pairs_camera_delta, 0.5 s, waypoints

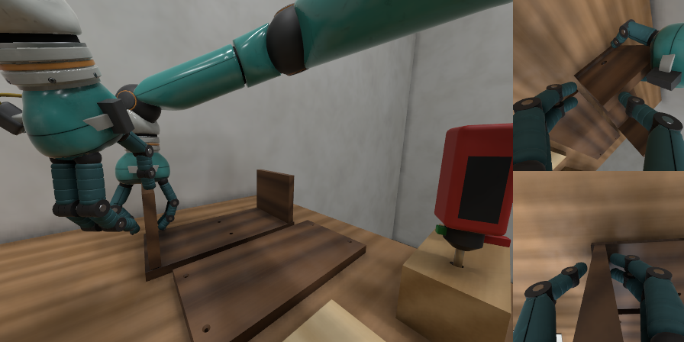R -223 108 354, -1 99 14, 83 -7 55, 31, tips 0 -24 146, 12 24 147, -12 23 147. L -173 39 241, 0 80 60, 2 -60 80, 56, tips 0 36 146, 12 -37 147, -12 -37 147. Base. Camera 205, 0 -99 -14

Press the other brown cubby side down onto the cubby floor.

R: position x=+2 y=+2 z=+0 rotation rx=-0.1 ry=+0.1 rz=-0.7 grip=-1 thumb thumb_x=+0 thumb_y=+0 thumb_z=+0 index index_x=+0 index_y=+0 index_z=+0 middle middle_x=+0 middle_y=+0 middle_z=+0 | L: position x=+0 y=+3 z=-2 rotation rx=-2.5 ry=+0.0 rz=+0.1 grip=-17 thumb thumb_x=+0 thumb_y=-6 thumb_z=+0 index index_x=+0 index_y=+2 index_z=+0 middle middle_x=+0 middle_y=+2 middle_z=+0 | base forward=+0 left=+0 turn_left=+0.0
